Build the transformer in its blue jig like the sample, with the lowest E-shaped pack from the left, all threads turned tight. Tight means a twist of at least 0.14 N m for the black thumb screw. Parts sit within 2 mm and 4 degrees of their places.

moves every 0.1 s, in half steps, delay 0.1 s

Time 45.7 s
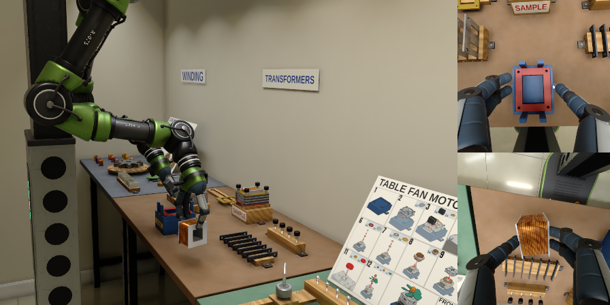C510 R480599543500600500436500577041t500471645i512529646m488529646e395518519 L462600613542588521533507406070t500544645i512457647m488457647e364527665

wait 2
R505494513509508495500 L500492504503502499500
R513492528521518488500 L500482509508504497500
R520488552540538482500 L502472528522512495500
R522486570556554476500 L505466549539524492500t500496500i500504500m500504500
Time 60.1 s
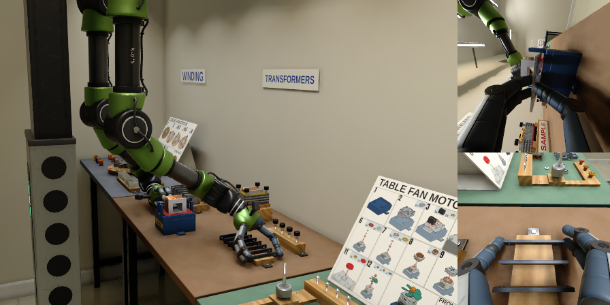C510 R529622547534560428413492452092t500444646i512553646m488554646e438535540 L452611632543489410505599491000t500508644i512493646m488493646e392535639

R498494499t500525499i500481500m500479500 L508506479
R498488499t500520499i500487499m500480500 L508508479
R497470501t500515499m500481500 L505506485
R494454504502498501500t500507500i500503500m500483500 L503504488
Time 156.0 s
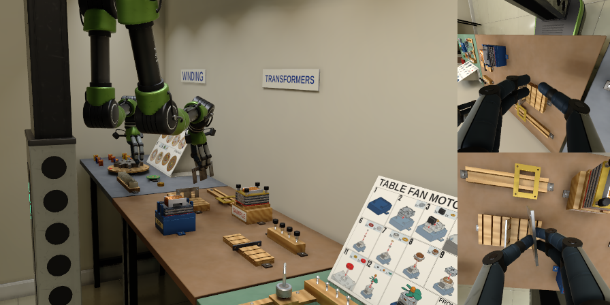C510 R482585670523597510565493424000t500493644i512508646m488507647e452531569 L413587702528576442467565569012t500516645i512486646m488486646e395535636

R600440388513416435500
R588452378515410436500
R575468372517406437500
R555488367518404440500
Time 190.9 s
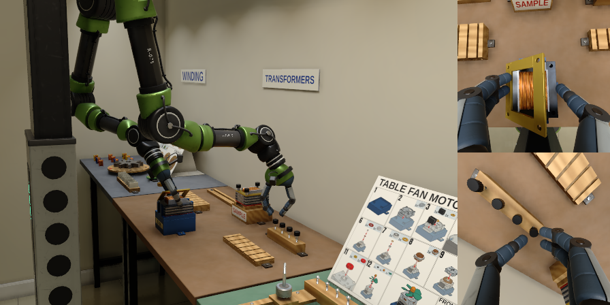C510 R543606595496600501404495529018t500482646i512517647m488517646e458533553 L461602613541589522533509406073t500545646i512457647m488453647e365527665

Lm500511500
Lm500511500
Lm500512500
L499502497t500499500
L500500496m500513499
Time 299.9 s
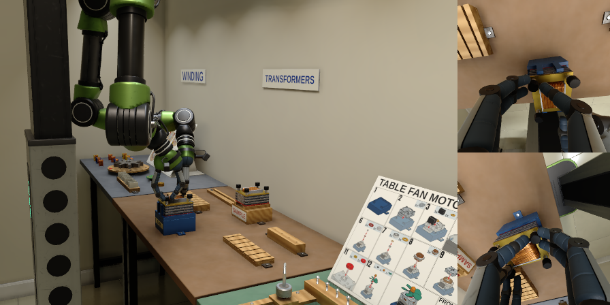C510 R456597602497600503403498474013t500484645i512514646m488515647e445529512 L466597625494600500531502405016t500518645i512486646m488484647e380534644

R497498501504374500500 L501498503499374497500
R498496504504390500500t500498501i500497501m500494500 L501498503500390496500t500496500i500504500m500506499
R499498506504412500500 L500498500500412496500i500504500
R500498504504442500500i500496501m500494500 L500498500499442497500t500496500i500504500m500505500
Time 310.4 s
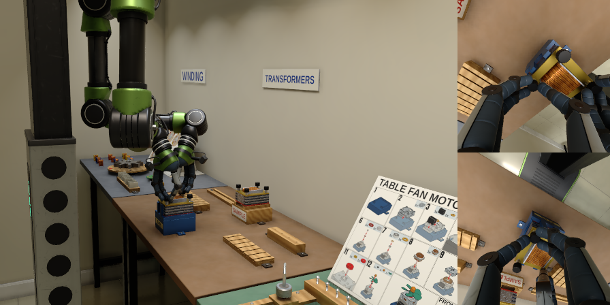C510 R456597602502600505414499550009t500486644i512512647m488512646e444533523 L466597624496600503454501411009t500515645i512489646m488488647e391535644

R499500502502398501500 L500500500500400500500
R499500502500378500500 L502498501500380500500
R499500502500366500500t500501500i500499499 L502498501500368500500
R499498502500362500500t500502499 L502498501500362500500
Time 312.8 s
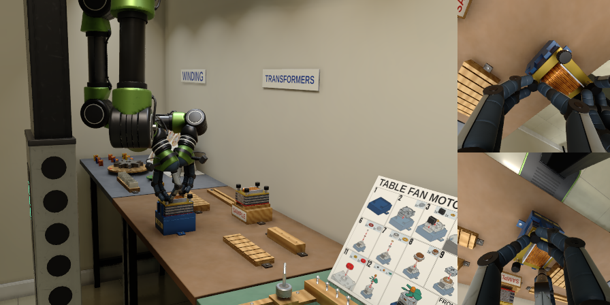C510 R456597602502600506414499550009t500486644i512512647m488512646e444532522 L466597625496600503454501411008t500515645i512490646m488488647e390535644

R499500502499412502500t500497500 L500500500500412500500t500503500i500497500m500497500
R499500502499386502500t500498500 L500500500500386500500i500497500m500497500
R499500502500372500500t500501500 L500500500500370500500t500502500
R499498502503362499500i500499499 L502500501500362500500
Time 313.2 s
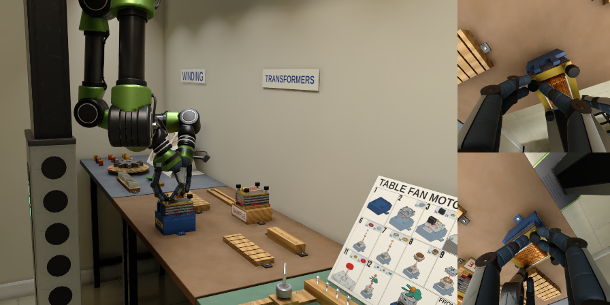C510 R456597602498600505400498503013t500483644i512514647m488513646e445531516 L466597625494600501502501400014t500517645i512487646m488485647e385534643

R499498502503360499500 L502498501501360498500
R499498502503368499500 L502498501501368498500t500499500i500497500m500499500
R498498504503380499500t500497501i500498500m500499500 L502498501500380496500i500502500m500502500
R498498504504402500500i500495500m500495500 L502498501500402496500t500496500i500505500m500506500
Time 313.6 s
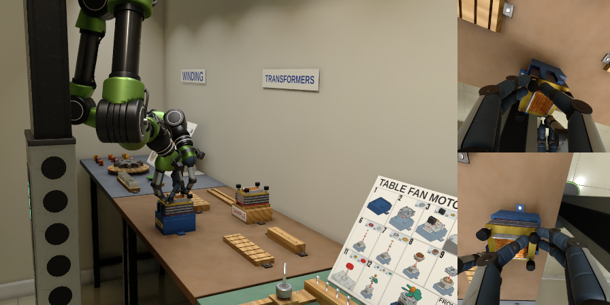C510 R455597602495600501427497432012t500484645i512513647m488513646e442527505 L467598625494600497572503430016t500518645i512485647m488484647e373532645

R500498504504424500500 L502496501500424496500t500496500i500505500
R502498505504462500500i500499500m500495500 L500498500499462497500t500496500i500505500m500501499
R503500504503502499500t500502499i500497498m500499499 L501498498499502497500t500499500i500501500m500503499
R502500501500542500500t500506498i500493497m500496498 L501500498500544500500t500496498i500504498m500507497
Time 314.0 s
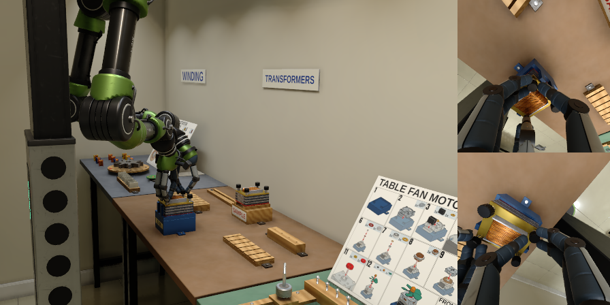C510 R455597602495600501458499409012t500482645i512513648m488511647e436525503 L467597625497600495593501463010t500515646i512489647m488486647e368531648

R501500498500574500500t500510496i500490496m500492496 L501500498500576500500t500493497i500506497m500509497
R503500499500602500500 L499500497500600500500
R503498499501622498500t500508497 L499498497500620500500i500506498
R503498499499634497500 L497498496498632499500t500492497i500506498
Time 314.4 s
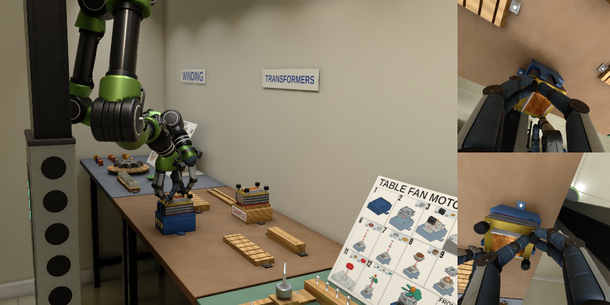C510 R455597602494600503424498435007t500485644i512510646m488510646e440526504 L467598625495600498569502428008t500514645i512490646m488488647e371532645

R503498499500640496500 L497498496497640501500t500493497i500505498m500506498
R501498498499638497500 L497498496497638501500t500492497i500506498
R501498498499630497500 L496498498499630502500t500493497i500505498
R499498497499612497500 L496498498499612502500
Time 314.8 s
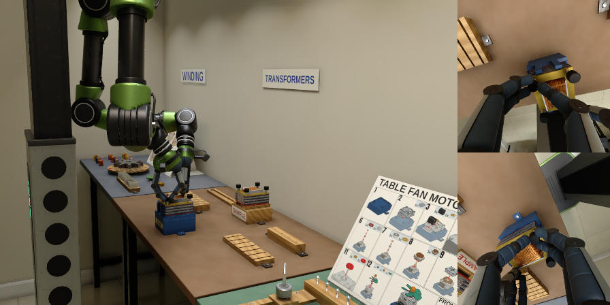C510 R455597602499600506400498507007t500486644i512511646m488510646e445530513 L466598625495600502498501400007t500514645i512490646m488488647e382534644

R499498497498588499500 L496498500499588502500
Rt500503499i500495499m500496499 L496498500499550502500t500496499i500503499m500503499
R501498498498508499500t500499500i500499500m500499500 L498498499499508502500t500500501i500501500m500500501
R500498500500464500500t500498500i500501500m500501500 L498500499500462500500t500501500i500498500m500498500
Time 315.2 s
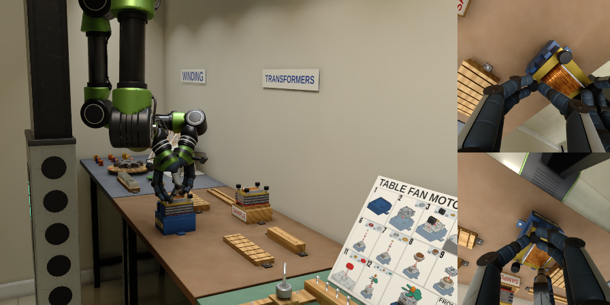C510 R456597602502600505414499550009t500485644i512512647m488511647e444532522 L466597625496600503454501411009t500515645i512490647m488488647e391535644

R500500500500424500500t500498500i500501499m500501499 L500500500500424500500t500503500i500497500m500497500
R500500500499396502500m500501499 L500500500500396500500
R499500502500376500500 L502500501500376500500i500498500
R499500502500364500500t500502500 L502500501500364500500
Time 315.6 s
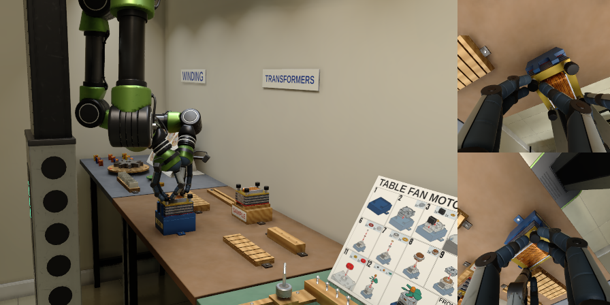C510 R456597602499600505401499511012t500484644i512514647m488513646e445531517 L466597625494600501494501400014t500517645i512487647m488485647e386534644

R499500502502358501500 L502500501501360498500t500501500
R499498502502362501500t500502500 L500498500501364498500i500498500m500498500
R497498501503374499500t500502500 L500496500500376496500t500499500i500497500
R498496504505390498500t500497501i500495500m500501500 L502496501500392496500t500496500i500505500m500506499
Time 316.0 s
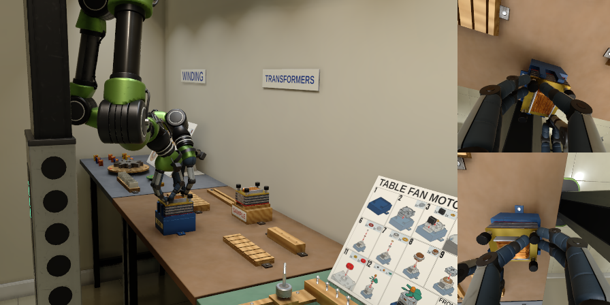C510 R455598602495600501422497438011t500484644i512513646m488513646e443527506 L467598625494600498567503425016t500518645i512486647m488484647e374532644

R499496506505414498500 L502498501500414496500i500505500
R497498510506444501500i500495500 L500498500499446497500t500496501i500506500m500503500
R498498508504486500500i500495500 L500498500499486497500t500496500i500500499m500500499
R499500502502526501500t500501500i500499499 L500500500498526499500t500499500i500502499m500503499
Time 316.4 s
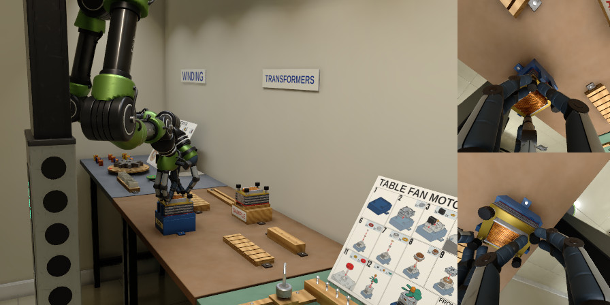C510 R455597602495600501458499409013t500482645i512510647m488514646e436525503 L467597625497600496593501462010t500514646i512489647m488486648e368531647

R498500499500564500500t500505499i500495498m500496499 L499500497500564500500t500496498i500506498m500507498
R501500498500590500500t500509497i500492496m500493498 L499500497500590500500t500492496i500509497m500510497
R500498500500614500500t500509497i500492497m500493498 L499500497500614500500i500507498m500507498
R502498501501630498500t500509497m500493498 L499498497498628499500t500493497
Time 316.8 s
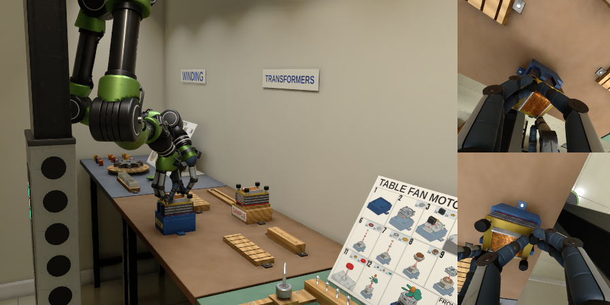C510 R455597602495600502430498429008t500485645i512507646m488512646e440526503 L467598625495600497574502433008t500514645i512490647m488488647e370531646

R502498501502640496500 L497498496498638499500
R500498500502642496500 L497498496498640499500t500492497
R500498500500636496500i500492497m500492497 L496498498497634501500t500493497
R500498500499624497500m500491497 L496498498499622502500
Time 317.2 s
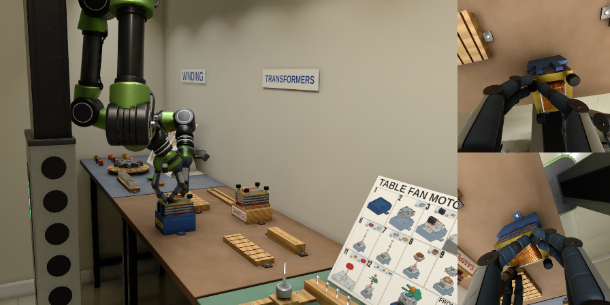C510 R455597602498600506400498499007t500486644i512507646m488513646e445529512 L467597625496600501505502400007t500514645i512490647m488488647e381534644

R500498500498598499500 L496498500499596502500t500492497m500507497
R500498500498572499500 L496498500499570502500
R502498501498542499500 L496498500499540502500i500505498
Lt500491496i500506497m500508497
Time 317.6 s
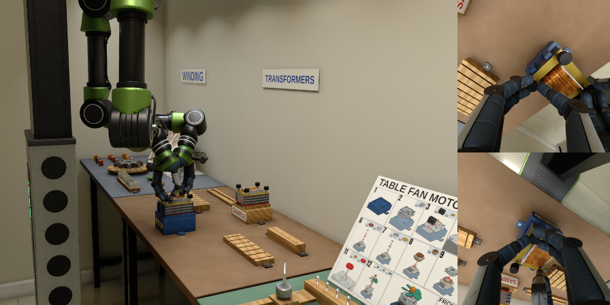C510 R455597601501600505415498552007t500486644i512507646m488513646e444532522 L466597624496600503451501413007t500514645i512491647m488488647e391535644

Lt500490496
Lm500509496
R502498501501502498500
Li500507497
hold
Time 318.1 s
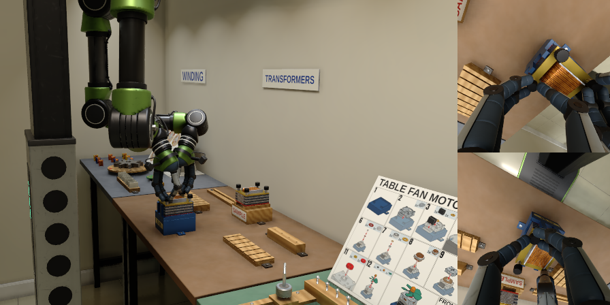C510 R455597601501600505416499555007t500486644i512508646m488513646e444533523 L466597624496600503449501414007t500513645i512491646m488488647e391535643

Lm500508497
R501498503500490500500t500503499i500496499m500496499 L497498501500490500500t500496499i500503499m500504499
R501498503500476500500t500499500i500501500m500501500 L499500502500474500500t500501500i500499500m500499500
R503498504500448500500t500498500i500502500m500502500 L499500502500446500500t500502500i500498500m500498500
R503500504501420498500t500497500i500503500m500503500 L499500502502416501500t500503500i500497500m500497500
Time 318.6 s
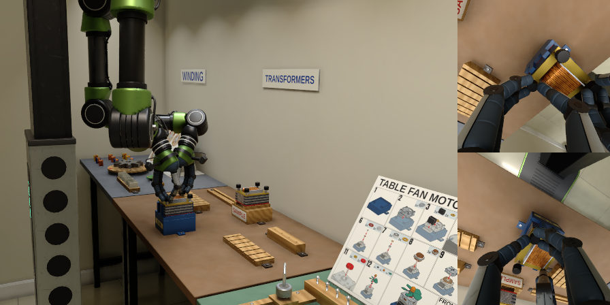C510 R455597601501600505412499548009t500485645i512509647m488514647e444532521 L466597624496600503455500410009t500514645i512490646m488487647e390535643

R501500503501392498500t500498500 L499500502502392501500i500497500
R500500504501374498500t500499500 L502500501500374500500t500502500i500498500
R501498503500364500500t500502500i500499499 L502500501501364498500
R501498503502360501500 L502500501499358497500
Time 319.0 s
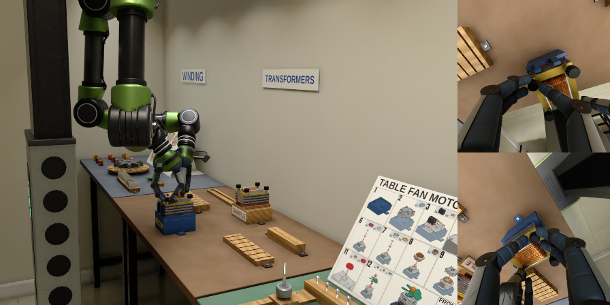C510 R455597602498600505400498499014t500483645i512512647m488516647e445530514 L466598625494600501505502400014t500517645i512487647m488484647e383534644

R499498502503366499500 L502498501499364497500i500498500m500499500
R499498502504378500500i500498499 L502496501499376497500i500497500
R498498504505396498500t500498501i500499500m500495500 L502496501500394496500t500496500i500505500m500507499
R499498506504416500500i500500501 L502498501500416496500i500505500m500507499
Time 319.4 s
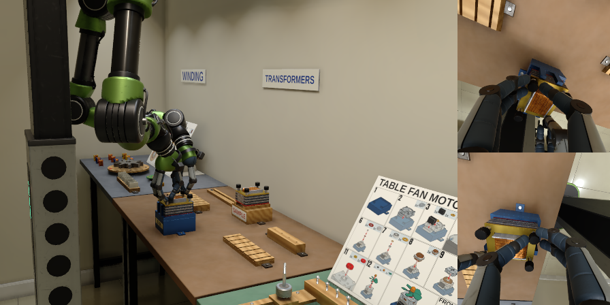C510 R455597602495600501429497430012t500484645i512511646m488516647e441526504 L467598625494600497574502433016t500517645i512485647m488484647e371532645

R496498509504448500500m500495500 Li500505500m500503500
R497498507503488499500t500502499i500499499m500498499 L500498500499490497500t500496500i500500499m500500499
R499500502500530500500t500506498i500496498m500496498 L498498499500530500500t500499500i500502499m500504499
R501500498499566502500t500509497i500493497m500493497 L499500497500566500500t500496498i500505498m500507497
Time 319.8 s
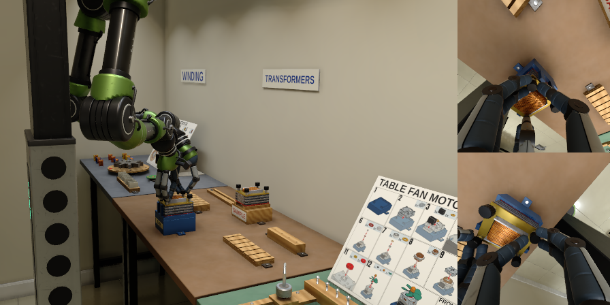C510 R455597603495600501458499409012t500483645i512512647m488513647e436525503 L467597625497600495592501462010t500514645i512488647m488486647e368531648

R501500498500594500500t500509497i500492497m500492497 L499500497500592500500t500493497i500507498m500508498
R501500498500616500500i500492497 L499500497500616500500m500506498
R501498498501632498500 L499498497498630499500
R501498498501640498500 L497498496498638499500t500493497i500504498
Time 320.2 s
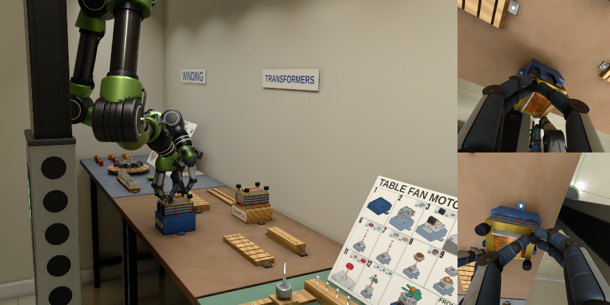C510 R455597602495600503422498437008t500486644i512510646m488512646e442526505 L467598625495600498566502425008t500514645i512490646m488488647e372532645

R501498498500640496500 L497498496497638501500t500492497i500505498m500506498
R501498498499632497500 L496498498497632501500t500493497i500504498m500505498
R499498497499620497500 L496498498499620502500m500506498
R498498499498596499500 L496498500499596502500
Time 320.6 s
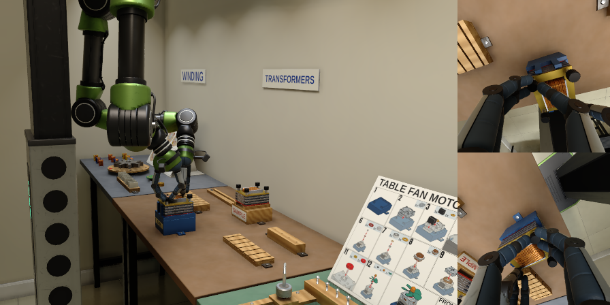C510 R456597602500600506402498519007t500487644i512510646m488512646e445531518 L466598625495600502486501401008t500514645i512490646m488488647e387535644

R498498499498564499500t500505498i500495498m500495498 L496498500499564502500t500495498i500503499m500504498
R500498500497520501500t500501500i500499500m500499500 L497500501499520502500t500499500i500501500m500501500
R499500502499476502500t500499500i500501500m500501500 L498500499500476500500t500501500i500499500m500499500
R499500502499434502500t500497500i500502500m500502500 L500500500500434500500t500503500i500498500m500498500
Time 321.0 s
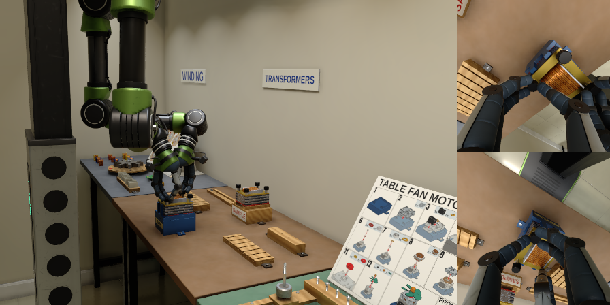C510 R456597602502600505414499551008t500486644i512511647m488513647e444532522 L466597625496600503453501412008t500514645i512490646m488488647e391535644

R499500502500404500500 L500500500500404500500t500503500i500497500m500497500
R499500502500382500500 L502500501500380500500
R499500502500368500500t500501500 L502500501500368500500
R501498503502362501500 L502500501501362498500
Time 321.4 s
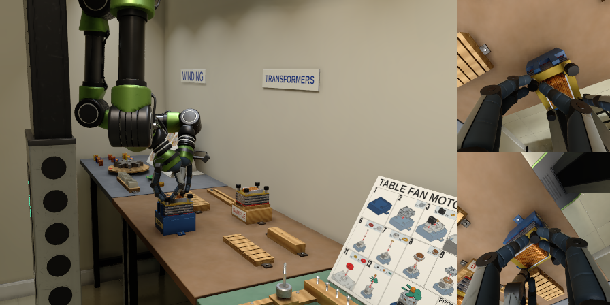C510 R456597602499600505400498507013t500484644i512514647m488515647e445531515 L466598625494600501498501400014t500517645i512487646m488485647e384534643

R499498502503362499500 L502498501501362498500
R498498504504372500500 L500498500499372497500t500500501i500498500m500499500
R498498504504386500500t500498501i500496500m500495500 L500496500500386496500t500497500i500504500m500506499
R499498506504408500500i500495500 L500498500500408496500t500496500i500505500
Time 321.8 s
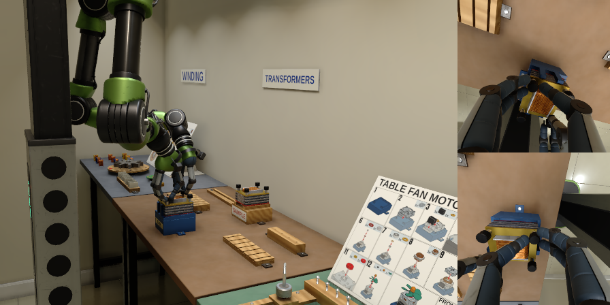C510 R455598602495600501424497435013t500484645i512513647m488515647e442527505 L467598625494600498569503428015t500518645i512486647m488484647e372532645

R497498507504434500500i500495500m500499500 L502498501500434496500t500495500m500506500
R496498509504474500500i500495500 L500498500499474497500t500496500i500499499m500500499
R497500505502512501500i500497500m500497499 L500498500498514499500t500499500i500503499m500504499
R500500500501554503500t500504499i500496498m500494498 L498500499500554500500t500496498i500506498m500507497
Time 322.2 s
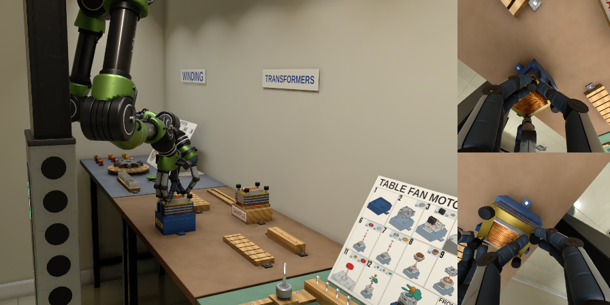C510 R455597602495600501458499409011t500483645i512509647m488514647e436525503 L467598625497600496593501462009t500514646i512488647m488486648e368531648

R498500499499582502500t500508497i500493496m500491497 L499500497500582500500t500493497i500508498m500508497
R500500500500608500500t500510496i500492496m500489496 L499500497500606500500
R499500502501626498500 L499498497500624500500t500493497i500506498
R500498500502640496500 L499498497498636499500
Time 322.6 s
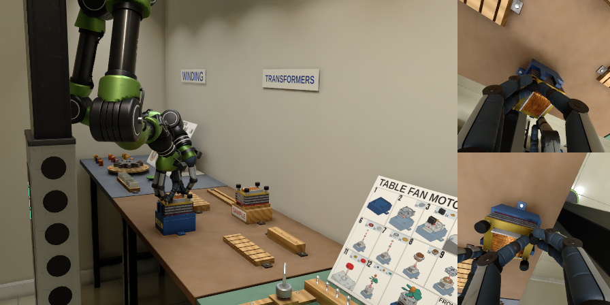C510 R455597602495600502428497431007t500485645i512507646m488512647e441526504 L467598625495600498572502430008t500514645i512489647m488488647e371532645

R500498500502644496500 L496498498497640501500
R500498500500640496500 L496498498497636501500t500491496i500506497
R502498501499630497500 L496498498497628501500t500493497i500505498m500505498
R502498501499608497500 L494500499499606502500t500493497m500507497
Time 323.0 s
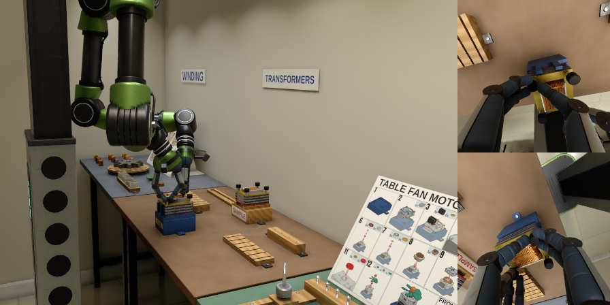C510 R455598602498600506400498502006t500485644i512507646m488512647e445530514 L467598625495600501502502400007t500513645i512491646m488488647e383534644

R500498500499582497500t500507498i500495498m500491497 L496498500499578502500
R502498501499540497500t500503499i500497499m500496499 L496500500499536502500t500497499i500501499m500503499
R502498501498498499500t500499500i500500499m500500499 L497500501501494503500t500501500i500499500m500499500
R504498502498454499500t500498500i500501500m500501500 L497500501502450501500t500502500i500498500m500498500
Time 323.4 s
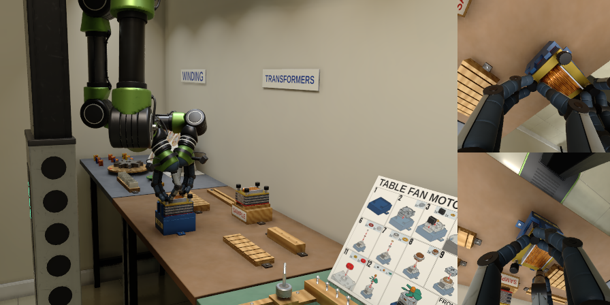C510 R455597602501600506413498549007t500486644i512508646m488513647e444532522 L466598624496600503454501411007t500513645i512491646m488487647e391535644

R504498502500418500500t500497500i500502500m500502500 L499500502502416501500t500503500i500497500m500497500
R503498504501390498500 L499500502500388500500
R501500503501372498500t500499500 L499500502500370500500t500502500
R499500502501364498500t500502500i500499499 L501500503501360498500i500499500
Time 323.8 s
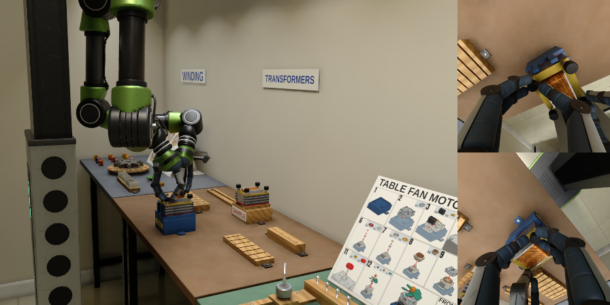C510 R456597602499600505401498514013t500483645i512512647m488515647e445531516 L466598625494600502489501401013t500516645i512488646m488484647e385534644

R499500502503362499500i500498499 L502498501499356497500
R499498502503368499500i500498499 L502498501499364497500
R498498504503378499500t500498501m500497500 L502496501497376496500t500502501i500499501m500502500
R500496504504400500500i500495500m500493499 L502496501498396495500t500497501i500504501m500506500
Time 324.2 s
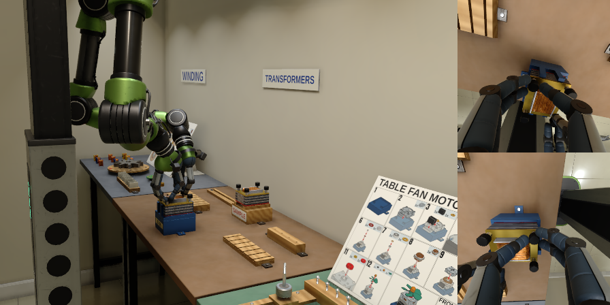C510 R455598602495600502420497440012t500484645i512511646m488515647e442527505 L466598625493600498563503422015t500517645i512487646m488484647e373532644

R498498508504422500500 L502496501500420496500
R497498510504458500500m500499499 L500498500500458496500t500495500i500506500m500503500
R495498511503496499500t500499501i500501500m500497499 L500498500499498497500t500495500i500500499m500501499
R496500503500538500500t500504499i500498499m500493498 L500500500498538499500t500499499i500503498m500504498
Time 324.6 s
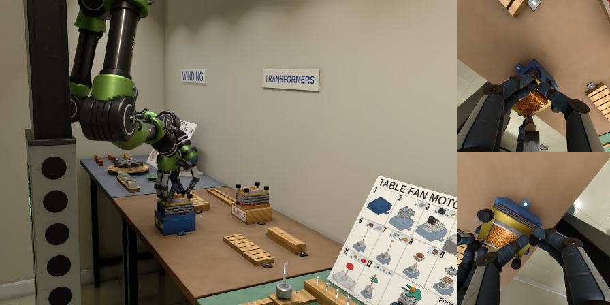C510 R456597602495600501457499410010t500483645i512507646m488514648e436525503 L467598625496600496592502462010t500515646i512489648m488486648e368531647

R498500499499572502500t500508497i500494497m500490496 L500500500500572500500t500495497i500506497m500507497
R500500500501598503500t500510496i500491496m500489495 L499500497500598500500t500492496i500508497m500508497
R500500500500620500500i500493497m500490496 L499498497500618500500i500506498m500507498
R500500500501634498500 L497498496498632499500
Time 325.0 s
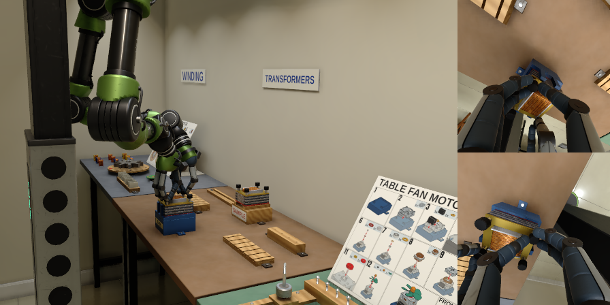C510 R455597602495600502432498427007t500485645i512507646m488511647e440526503 L467598625495600497576502435008t500515645i512491646m488488647e370532645

R500498500500642496500t500508497 L497498496498640499500
R500498500500642496500 L496498498498638499500
R500498500500634496500 L496498498497630501500
R502498501499618497500 L494498499499614502500
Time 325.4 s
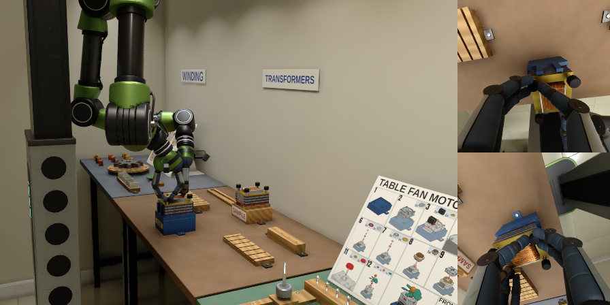C510 R455598602498600506400498504006t500485644i512507646m488512647e445531515 L467598625496600502500502400007t500514645i512491646m488488647e385534644

R500498500499592497500 L494500499499590502500t500492497m500509496
R502498501496564498500 L494500499499562502500
R502498501496536498500 L496500500499534502500t500491497m500510496
R502498501498518499500 Lt500490496i500505498m500511496
